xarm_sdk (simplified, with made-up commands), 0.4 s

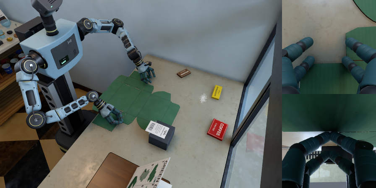R 535 -122 27, 77 1 -64, 0 100 1, 0, tips 18 -3 130, 19 7 130, -19 5 130, -19 -5 130. L 537 305 26, 62 0 -79, 0 -100 0, 50, tips 19 33 131, 19 -33 131, -19 -34 131, -19 32 131. Base. Camera 968 -688 1024, -31 61 -73, 89 46 0
right.set_servo_cartesian([534.7, -122.4, 26.9, 179.2, 50.4, 179.5])
right.set_gripper_position(0)
right.move_thumb(18.2, -3.2, 130.0)
right.move_index(18.6, 7.3, 130.4)
right.move_middle(-18.6, 5.3, 129.8)
right.move_ring(-18.6, -5.4, 130.0)
left.set_servo_cartesian([536.8, 304.8, 25.7, -179.9, -38.0, 0.2])
left.set_gripper_position(381)
left.move_thumb(18.6, 33.5, 131.0)
left.move_index(18.6, -32.8, 131.3)
left.move_middle(-18.6, -33.7, 131.1)
left.move_ring(-18.6, 31.5, 130.9)
base.move(0.0, 0.0, 0.0)

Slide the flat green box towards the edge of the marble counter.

right.set_servo_cartesian([537.1, -123.5, 24.4, 179.5, 50.3, 179.7])
right.move_thumb(18.2, -1.2, 129.0)
right.move_index(18.6, 2.3, 128.4)
right.move_middle(-18.6, 2.3, 127.8)
right.move_ring(-18.6, -2.4, 128.0)
left.set_servo_cartesian([538.8, 303.2, 20.8, -179.7, -37.9, 0.0])
left.set_gripper_position(378)
left.move_thumb(18.6, 33.4, 130.8)
left.move_index(18.6, -32.1, 131.1)
left.move_middle(-18.6, -32.5, 131.1)
left.move_ring(-18.6, 43.6, 132.0)
base.move(-9.6, 0.0, 0.0)
